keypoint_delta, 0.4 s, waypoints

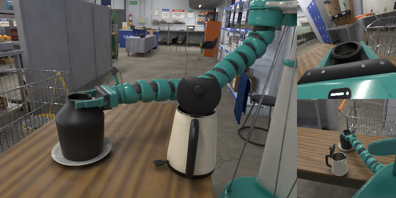R -223 235 638, -88 0 -48, -48 0 88, 80. Camera 431, 1 33 94, 100 -3 0

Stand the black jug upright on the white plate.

R500480500496500510505500492
